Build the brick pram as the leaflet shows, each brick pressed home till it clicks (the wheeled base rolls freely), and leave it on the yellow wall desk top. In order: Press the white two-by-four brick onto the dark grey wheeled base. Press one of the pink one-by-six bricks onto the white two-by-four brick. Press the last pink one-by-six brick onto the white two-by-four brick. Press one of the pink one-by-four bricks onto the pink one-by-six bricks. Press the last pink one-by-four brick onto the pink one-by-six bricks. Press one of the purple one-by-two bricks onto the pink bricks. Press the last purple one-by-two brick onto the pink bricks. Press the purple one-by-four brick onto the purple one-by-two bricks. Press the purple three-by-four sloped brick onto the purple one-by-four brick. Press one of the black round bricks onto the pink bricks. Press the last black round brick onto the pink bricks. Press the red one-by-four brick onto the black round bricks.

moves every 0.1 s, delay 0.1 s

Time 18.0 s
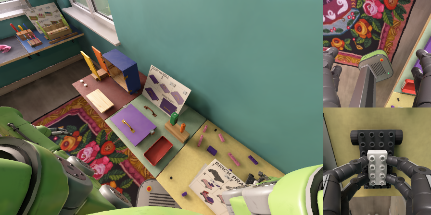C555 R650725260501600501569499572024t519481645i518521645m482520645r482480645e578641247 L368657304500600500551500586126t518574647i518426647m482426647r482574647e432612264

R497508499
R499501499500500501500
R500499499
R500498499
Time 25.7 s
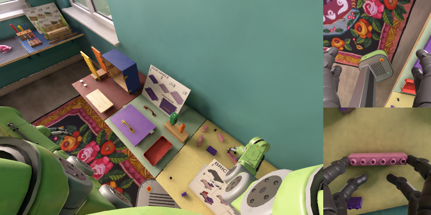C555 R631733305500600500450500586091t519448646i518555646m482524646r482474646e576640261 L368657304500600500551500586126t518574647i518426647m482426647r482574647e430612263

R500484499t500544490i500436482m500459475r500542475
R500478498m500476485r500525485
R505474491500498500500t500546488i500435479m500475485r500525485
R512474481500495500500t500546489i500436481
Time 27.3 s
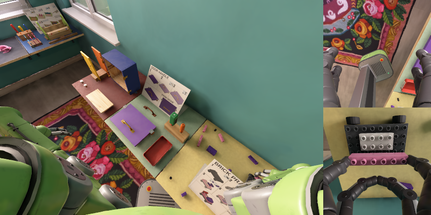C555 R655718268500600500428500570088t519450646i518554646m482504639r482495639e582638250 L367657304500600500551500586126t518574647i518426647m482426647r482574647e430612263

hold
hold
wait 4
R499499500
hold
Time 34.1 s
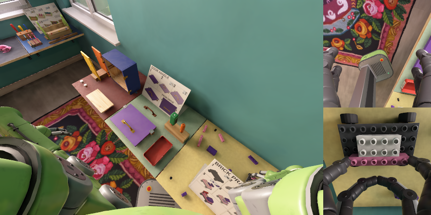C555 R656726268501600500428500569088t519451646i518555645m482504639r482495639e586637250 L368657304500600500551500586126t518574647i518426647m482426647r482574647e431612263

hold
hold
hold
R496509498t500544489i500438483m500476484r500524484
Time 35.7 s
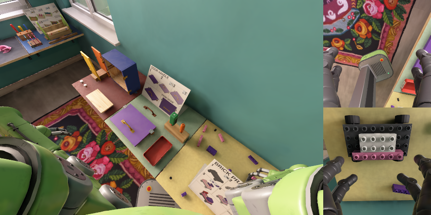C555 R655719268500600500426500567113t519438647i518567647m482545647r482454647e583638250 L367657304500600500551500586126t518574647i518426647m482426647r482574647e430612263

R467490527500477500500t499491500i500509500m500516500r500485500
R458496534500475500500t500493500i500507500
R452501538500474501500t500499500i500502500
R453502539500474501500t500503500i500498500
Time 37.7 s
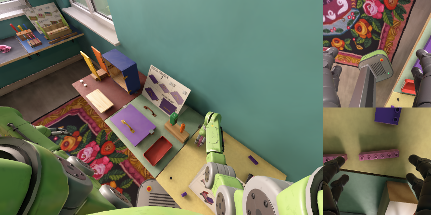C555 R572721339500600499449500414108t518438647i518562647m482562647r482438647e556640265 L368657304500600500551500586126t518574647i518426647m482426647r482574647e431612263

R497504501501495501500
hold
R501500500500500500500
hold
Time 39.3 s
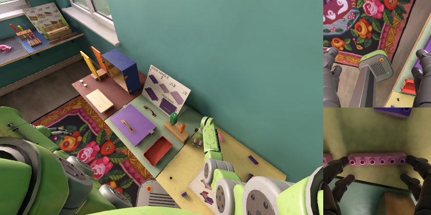C555 R570733338500600500453500412092t518446646i518555646m482549647r482451647e556640268 L368657304500600500551500586126t518574647i518426647m482426647r482574647e431612263

Rm500488500r500512500
Rm500488500r500512500
Rm500488500r500512500
Rt500514500i500490501m500492499r500508499
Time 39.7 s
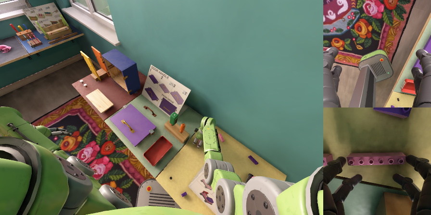C555 R570733338500600500453500412101t518439647i518557647m482535647r482465647e556641268 L368657304500600500551500586126t518574647i518426647m482426647r482574647e431612263

Rt500532498i500465497m500473491r500527491
Rt500509500i500497500m500497500r500503500
Rt500515500i500481500m500490498r500511498
R500497499t500529497i500457494m500479491r500522491
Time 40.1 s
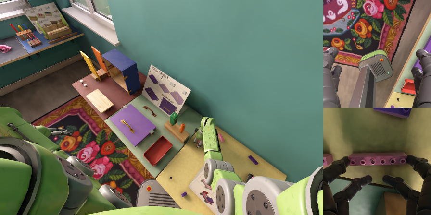C555 R570733338500600500453500412091t518448647i518555647m482519644r482481644e556641268 L368657304500600500551500586126t518574647i518426647m482426647r482574647e431612263

R500492499t500543491i500437483m500460476r500540476
R501484500m500469481r500530481
R502478498500499500500t500545488i500435479m500474484r500526483
R509476489500493500500t500545489r500526484
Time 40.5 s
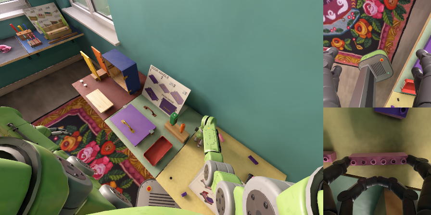C555 R570729338500600500453500412088t518450646i518555647m482505638r482495639e556641267 L368657304500600500551500586126t518574647i518426647m482426647r482574647e431612263

R518478478500487500500i500436481
R528484467500484500500
R536489458500482500500
R539493454499482500500
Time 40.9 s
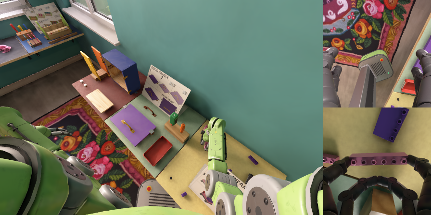C555 R578721328500600501470501405088t518451646i518555646m482505639r482495640e555642258 L368657304500600500551500586126t518574647i518426647m482426647r482574647e431612263

R540495453499482500500
R539496454499482500500
R539496454500481499500
R539496454500481499500
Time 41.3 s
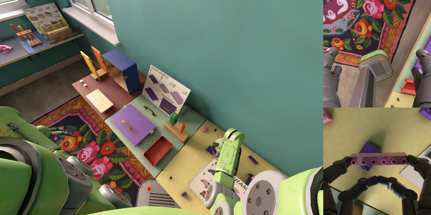C555 R594718310499600501495501400088t518451646i518555646m482505639r482495640e553642247 L368657304500600500551500586126t518574647i518426647m482426647r482574647e430612263

R538496454499480499500
R538496454499480499500
R538496454499481499500
R538495454499481499500
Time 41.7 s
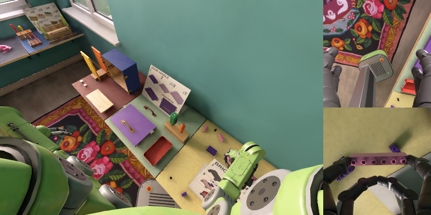C555 R610716291500600501523501403088t518451646i518555646m482505639r482495640e551641242 L368657304500600500551500586126t518574647i518426647m482426647r482574647e430612263

R537494454499481499500
R538494453499482500500
R538494454499482500500
R537495456499483499500
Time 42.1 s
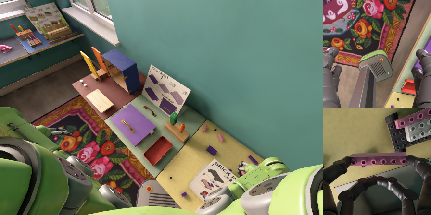C555 R625714272499600501547501412088t518451646i518555646m482505639r482495640e554640243 L368657304500600500551500586126t518574647i518426647m482426647r482574647e430612263

R535497458499483499500
R529502464499485499500
R522508472499487500500
R513512483499491500500
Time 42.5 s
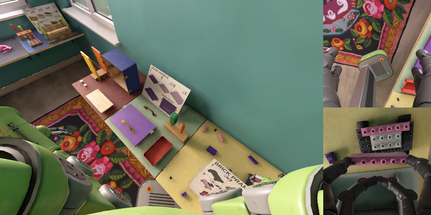C555 R637714256500600501566501425088t518451646i518555646m482505639r482495640e562639244 L368657304500600500551500586126t518574647i518426647m482426647r482574647e430612263

R507511492500494499500
R502507497500497499500
hold
hold
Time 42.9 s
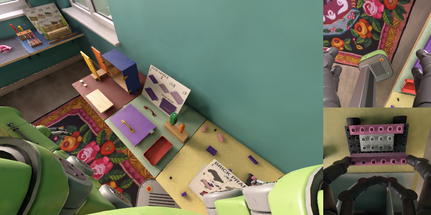C555 R640718253500600500572500430088t518451646i518555646m482505639r482495640e565639243 L367657304500600500551500586126t518574647i518426647m482426647r482574647e430612263

hold
R499504500499500500500
R498509500
R498512500
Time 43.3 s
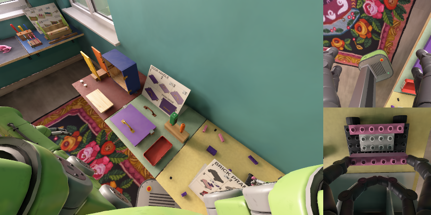C555 R640719253500600499572500430088t518451646i518555646m482505639r482495640e566639244 L368657304500600500551500586126t518574647i518426647m482426647r482574647e430612263

R499511500
R499509500
R499507500
hold
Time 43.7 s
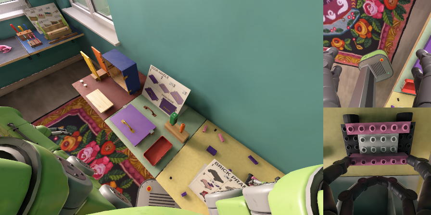C555 R639723253500600499572500430088t518451646i518555646m482505639r482495640e566640244 L368657304500600500551500586126t518574647i518426647m482426647r482574647e430612263

hold
hold
R501501499
R501502499500499500500
R501502499
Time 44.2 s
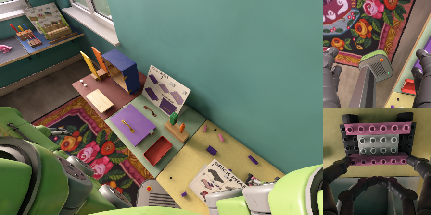C555 R640724253500600499572500430088t518451646i518555646m482505639r482495640e566640244 L368657304500600500551500586126t518574647i518426647m482426647r482574647e430612263

R500502500
hold
R499501500
R500502499
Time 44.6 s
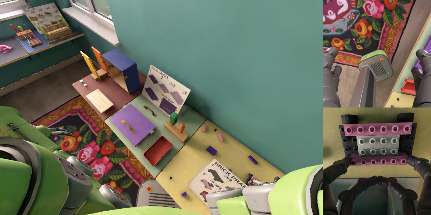C555 R640725254500600499572500431088t518451646i518555646m482505639r482495640e567640244 L368657304500600500551500586126t518574647i518426647m482426647r482574647e430612263

R500503499
R499503499
R498505500499500501500
R498506500
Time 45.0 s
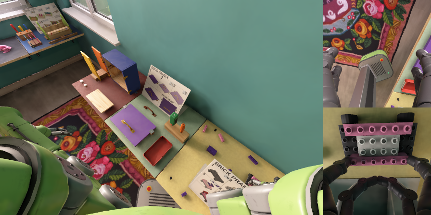C555 R640725254500600499572499431088t518451646i518555646m482505639r482495640e567640244 L368657304500600500551500586126t518574647i518426647m482426647r482574647e431612263

R498507499499500502500
R498508499
R497509499
R496510499
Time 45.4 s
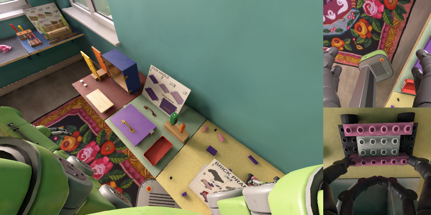C555 R640725254500600498572499431088t518451646i518555646m482505639r482495640e568640244 L368657304500600500551500586126t518574647i518426647m482426647r482574647e431612263

R496511499499500503500
hold
hold
R499504498500500501500t500533494i500449491m500480488r500520487
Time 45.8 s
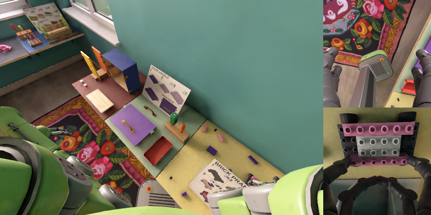C555 R640726254499600498572499431088t518451646i518556646m482505639r482495640e569640244 L368657304500600500551500586126t518574647i518426647m482426647r482574647e431612263

R500499499501500500500t500512500i500482501m500492497r500508497
R500499499t500499500i500500501m500500501r500500501
Rt500499500i500501500m500501500r500499500
R500499499t500498500i500501500m500501499r500499499
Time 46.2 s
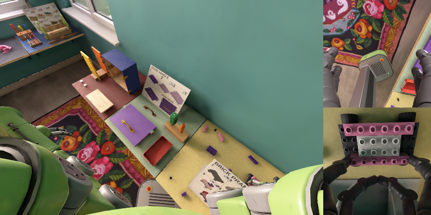C555 R639725254500600499572499431092t518450646i518558646m482507641r482494641e566640244 L367657304500600500551500586126t518574647i518426647m482426647r482574647e430612263

Rt500498500i500501500m500501499r500499499
R500496499t500495500i500504500m500508501r500492501
R501492499t500491500i500509500m500524505r500477505
R501486500t500488500i500514500m500536506r500464506
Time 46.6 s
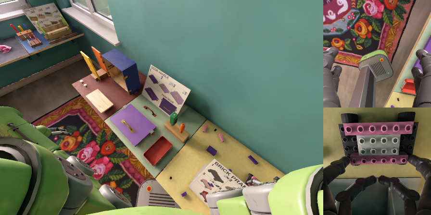C555 R640724253500600499572500431100t518445646i518561646m482512641r482489641e567640244 L368657304500600500551500586126t518574647i518426647m482426647r482574647e430612263

R499481501500501500500t500498501i500499500m500525504r500475504
R495480509500506500500t500508500m500516501r500483501
R489484519500511500500t500511500i500491500m500507500r500492500
R483493531500515500500t500508500i500495500
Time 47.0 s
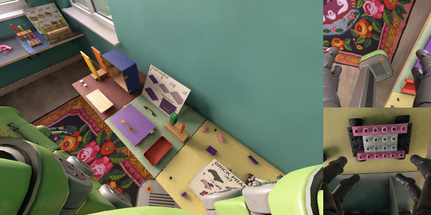C555 R638717256500600499568499427103t518444647i518563647m482542646r482458647e565639244 L367657304500600500551500586126t518574647i518426647m482426647r482574647e430612263

R479500540500518501500t500505500i500495500
R476501544500520501500t500505500i500495500m500502500
R477497544501520500500t500505500i500495500m500501500
R477495544501520500500t500503500i500496500
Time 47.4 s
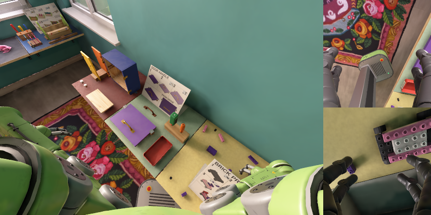C555 R630716273500600498547499412089t518452647i518557647m482545647r482455647e560640245 L368657304500600500551500586126t518574647i518426647m482426647r482574647e430612263

R477495544501520500500i500496500
R479495539501517500500i500495500
R483495532501514501500i500495500
R488496523501512501500i500495500
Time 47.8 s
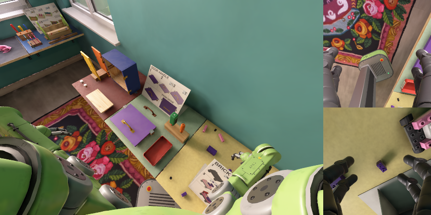C555 R621714290500600499523499403082t518454647i518552646m482546647r482455647e558640247 L368657304500600500551500586126t518574647i518426647m482426647r482574647e430612263

R492498515501510500500i500495500
R496499507
R499499502
hold
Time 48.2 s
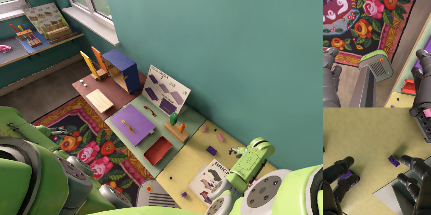C555 R618713296500600499512499401077t518454647i518546646m482546647r482455647e559640248 L368657304500600500551500586126t518574647i518426647m482426647r482574647e430612263

hold
B504502500
B514507501
B528513502
B539519503
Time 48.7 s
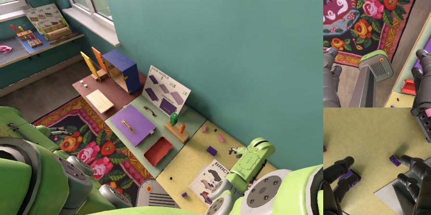C555 R617713297500600500512500401076t518454647i518546646m482546647r482455647e558640250 L367656305500600500551500586126t518574647i518426647m482426647r482574647e430612265

B545521503
B543521503
B535517503
B521510502
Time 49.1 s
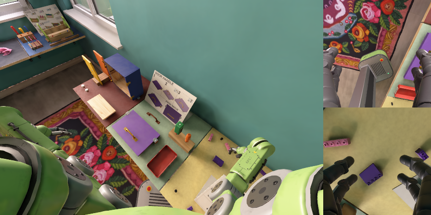C555 R618713295500600499512499401076t518454647i518546646m482546647r482455647e559640247 L368657304500600500551500586126t518574647i518426647m482426647r482574647e431612262

hold
hold
hold
hold
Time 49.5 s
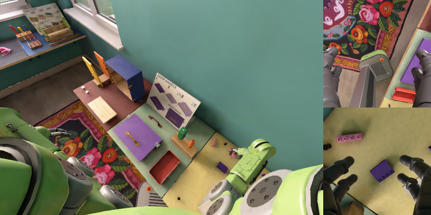C555 R618713294500600499512499401076t518454647i518546646m482546647r482455647e559640246 L368657302500600500551500586126t518574647i518426647m482426647r482574647e432612261

hold
hold
hold
hold
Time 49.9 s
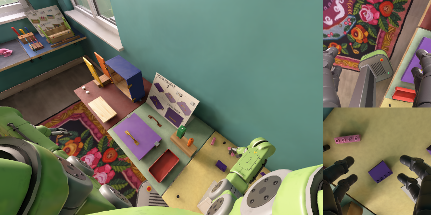C555 R618713296500600499512500401076t518454647i518546646m482546647r482455647e559640248 L367657304500600500551500586126t518574647i518426647m482426647r482574647e430612263

hold
hold
R497502507500505500500
R491504519500511500500
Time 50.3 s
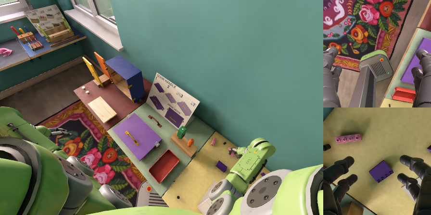C555 R618713296500600500512500401076t518454647i518546646m482546647r482455647e558640248 L368657304500600500551500586126t518574647i518426647m482426647r482574647e430612263

R484507532500516500500
R479509542500519500500
R475510548500521500500
R475509549501523500500
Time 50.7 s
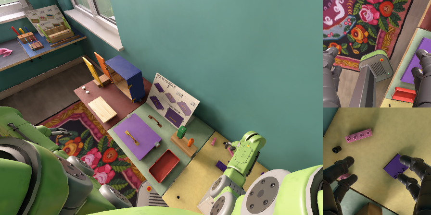C555 R612716308500600499491499400076t518454647i518546646m482546647r482455647e561641253 L368657304500600500551500586126t518574647i518426647m482426647r482574647e430612263

R476507548502523500500
R477505545502522500500
R480503539501518500500
R484503531501514500500
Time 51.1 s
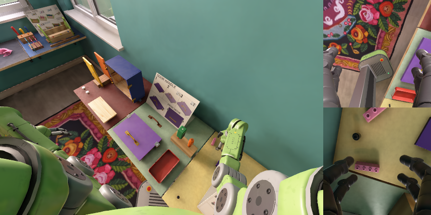C555 R602720328500600499460500408076t518454647i518546646m482546647r482455647e563639264 L368657304500600500551500586126t518574647i518426647m482426647r482574647e430612263

R490506520501510500500
R495508509501507501500
R498505502
R500501499501501500500
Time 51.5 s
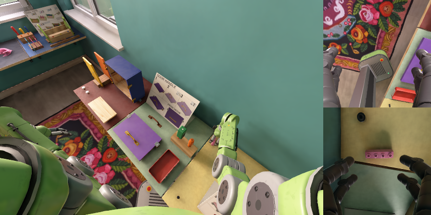C555 R597722337500600500446500416076t518454647i518546646m482546647r482455647e565638271 L368657304500600500551500586126t518574647i518426647m482426647r482574647e431612263

hold
hold
R498506499
R496513499
